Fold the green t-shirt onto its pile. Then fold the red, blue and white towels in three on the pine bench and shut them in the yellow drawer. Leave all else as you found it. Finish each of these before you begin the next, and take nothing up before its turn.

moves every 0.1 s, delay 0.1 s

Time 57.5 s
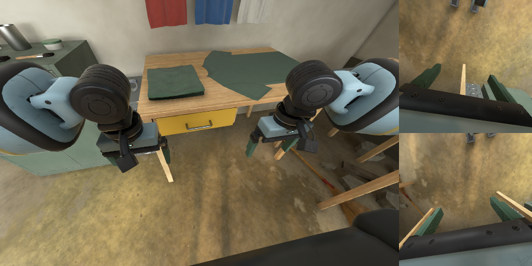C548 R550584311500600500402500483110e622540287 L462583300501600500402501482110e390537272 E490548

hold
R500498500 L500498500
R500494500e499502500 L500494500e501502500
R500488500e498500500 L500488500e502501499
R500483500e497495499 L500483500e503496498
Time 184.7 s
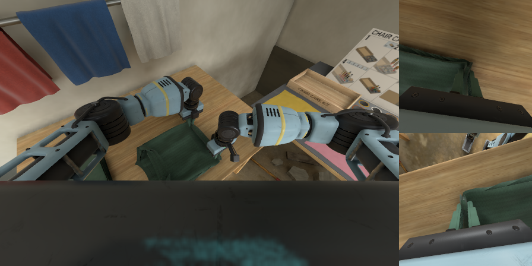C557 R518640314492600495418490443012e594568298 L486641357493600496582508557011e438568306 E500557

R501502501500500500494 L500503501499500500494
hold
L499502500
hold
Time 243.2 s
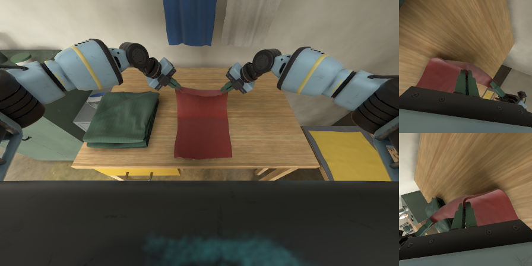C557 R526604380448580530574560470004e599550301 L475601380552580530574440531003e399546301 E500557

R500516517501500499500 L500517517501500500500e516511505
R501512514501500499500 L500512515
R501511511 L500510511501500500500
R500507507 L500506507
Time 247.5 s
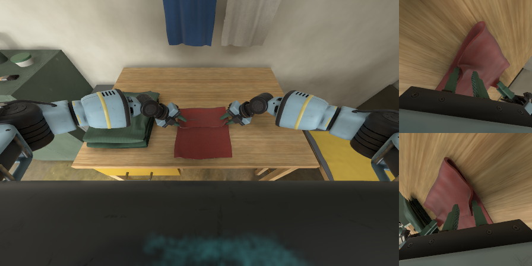C557 R530636361448582525574558465030e606565293 L477637357552582525574443535030e395561297 E500557

R501497500 L499497500
R501497499 L499497500
R501497499 L499497499
R502497499 L498497498
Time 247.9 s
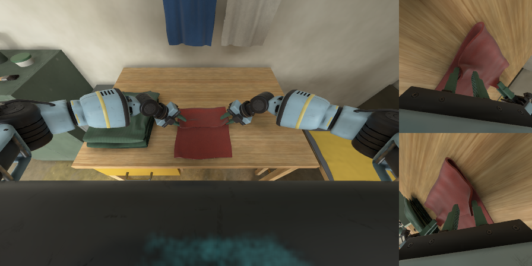C557 R530635360448582525574558465030e607564293 L477636357552582525574443535030e394561296 E500557

R504497498 L496496498
R506495497 L494495498
R509493496 L491492497
R512491496 L488490497
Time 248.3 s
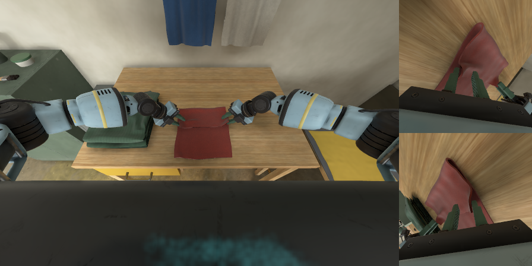C557 R532633359448582525574558465030e608563292 L475635356552582525574443535030e393560296 E500557

R513489495e512491494 L486489496
R513489494e512490494 L487490495
R511492494 L489492494
R507494493499501500526 L492494494499499500526
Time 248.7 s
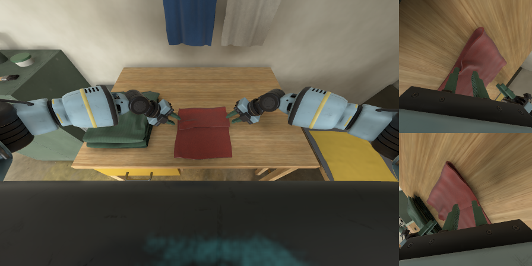C557 R537629357448582525574558465030e614560289 L470630354552582525574443535030e387557293 E500557

R503496491497506498500 L496497492497493502500
R500498489495512497500 L500499490495487504500e500488502
R499499486493516496500 L502500486493485505500
R498499483492517495500 L503500484492484505500
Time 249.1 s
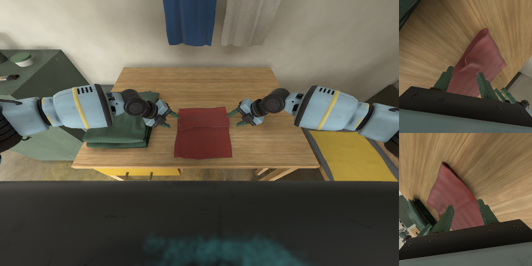C557 R539627353452584526572554457056e616557287 L468629351547584526572446544056e385554292 E500557

R497500479492517495500 L504501481492483505500
R495498478493517495500 L505500480493483505500
R495499476492517495500 L506500478493483505500
R495500475492517496500 L506500477492482505500
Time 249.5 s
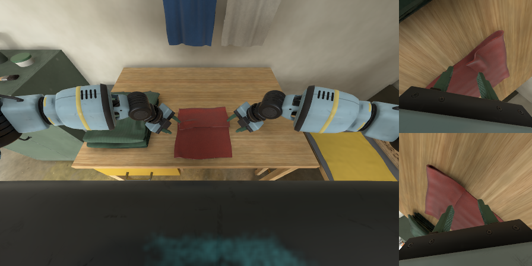C557 R538627345466590527561543434056e616554288 L469629343535590527562457566056e387552293 E500557

R495500475492517496500 L507500478492483505500
R495500475492517495500e493497507 L507500478492483505500
R495500476492517495500 L506500478493483505500
R495500478493517495500 L505500479493483504500
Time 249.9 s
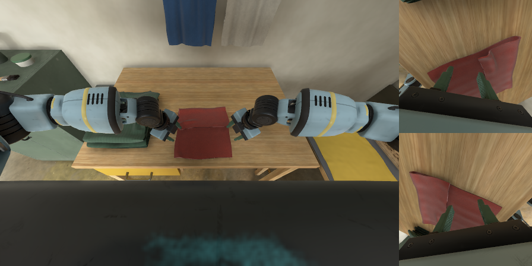C557 R536626334478595523545531416056e614554290 L472628334522595523545469584056e391552296 E500557

R495500480493516495500 L505501481493484504500
R495501482493515496500 L505502483493485505500
R495503484494513497500 L504503484494487504500e513500507
R496505485495512497500 L504505486495489503500
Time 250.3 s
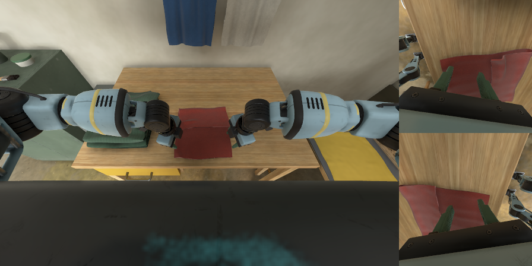C557 R534626326490598517525520405056e610555293 L475629325510598518524480595056e396554299 E500557

R496508486495511497500 L503508486495490503500
R495510487495510497500 L503510486495490503500
R495510489495509497500 L503510489496490503500
R496509491496508497500 L502509491496491502500
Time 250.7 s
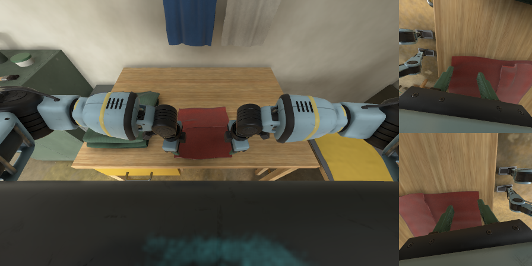C557 R532630319497599511509512401056e606557295 L476632319504599511509488599056e400555301 E500557

R498506494498506498500 L502506493497494502500
R498504496499504499500 L501503496499497501500
R499502498 L501502498
hold
